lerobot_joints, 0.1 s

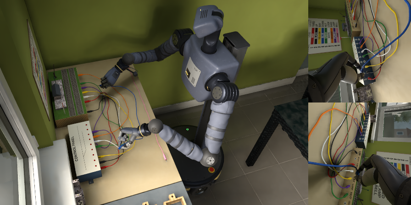R joints 6 37 -7 123 30 -61 -47, 545 -282 112, 64 -38 -67, 53 85 2, 0, tips 14 36 124, 16 58 125, 7 45 63, -10 43 56, -22 42 51. L joints 23 31 -29 118 23 -63 -40, 577 163 112, 68 30 -67, -40 92 1, 0, tips 14 -36 124, 16 -57 126, 7 -45 63, -10 -43 56, -22 -42 51. Torso joints 683. Base. Camera 798 962 1413, -29 -59 -76, -92 38 5
{"right_j1.pos": 6.3, "right_j2.pos": 37.2, "right_j3.pos": -7.3, "right_j4.pos": 123.2, "right_j5.pos": 30.0, "right_j6.pos": -60.6, "right_j7.pos": -46.6, "right_grip.pos": 0, "right_thumb_x.pos": 13.7, "right_thumb_y.pos": 36.4, "right_thumb_z.pos": 124.3, "right_index_x.pos": 15.9, "right_index_y.pos": 57.5, "right_index_z.pos": 125.4, "right_middle_x.pos": 6.7, "right_middle_y.pos": 45.1, "right_middle_z.pos": 63.1, "right_ring_x.pos": -9.7, "right_ring_y.pos": 43.1, "right_ring_z.pos": 56.4, "right_little_x.pos": -21.8, "right_little_y.pos": 41.9, "right_little_z.pos": 51.3, "left_j1.pos": 23.1, "left_j2.pos": 31.5, "left_j3.pos": -29.4, "left_j4.pos": 117.5, "left_j5.pos": 23.1, "left_j6.pos": -63.4, "left_j7.pos": -40.2, "left_grip.pos": 0, "left_thumb_x.pos": 13.9, "left_thumb_y.pos": -35.8, "left_thumb_z.pos": 124.1, "left_index_x.pos": 15.9, "left_index_y.pos": -56.6, "left_index_z.pos": 125.7, "left_middle_x.pos": 6.6, "left_middle_y.pos": -44.9, "left_middle_z.pos": 63.0, "left_ring_x.pos": -9.8, "left_ring_y.pos": -43.0, "left_ring_z.pos": 56.2, "left_little_x.pos": -21.9, "left_little_y.pos": -41.6, "left_little_z.pos": 51.4, "t1.pos": 682.8, "forward.pos": 0.0, "left.pos": 0.0, "turn_left.pos": 0.0}

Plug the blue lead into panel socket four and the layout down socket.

{"right_j1.pos": 9.8, "right_j2.pos": 38.6, "right_j3.pos": -12.3, "right_j4.pos": 116.4, "right_j5.pos": 38.1, "right_j6.pos": -51.3, "right_j7.pos": -56.1, "right_grip.pos": 0, "right_thumb_x.pos": 16.0, "right_thumb_y.pos": 51.1, "right_thumb_z.pos": 119.3, "right_index_x.pos": 18.2, "right_index_y.pos": 43.8, "right_index_z.pos": 120.5, "right_middle_x.pos": 6.6, "right_middle_y.pos": 45.2, "right_middle_z.pos": 63.7, "right_ring_x.pos": -9.8, "right_ring_y.pos": 43.2, "right_ring_z.pos": 56.2, "right_little_x.pos": -21.5, "right_little_y.pos": 41.9, "right_little_z.pos": 51.2, "left_j1.pos": 26.5, "left_j2.pos": 33.4, "left_j3.pos": -32.9, "left_j4.pos": 110.5, "left_j5.pos": 32.9, "left_j6.pos": -53.7, "left_j7.pos": -50.7, "left_grip.pos": 0, "left_thumb_x.pos": 16.0, "left_thumb_y.pos": -50.6, "left_thumb_z.pos": 119.2, "left_index_x.pos": 18.2, "left_index_y.pos": -42.0, "left_index_z.pos": 120.0, "left_middle_x.pos": 6.6, "left_middle_y.pos": -45.1, "left_middle_z.pos": 63.6, "left_ring_x.pos": -9.9, "left_ring_y.pos": -42.7, "left_ring_z.pos": 56.8, "left_little_x.pos": -21.6, "left_little_y.pos": -41.6, "left_little_z.pos": 51.4, "t1.pos": 682.8, "forward.pos": 0.0, "left.pos": 0.0, "turn_left.pos": 0.0}
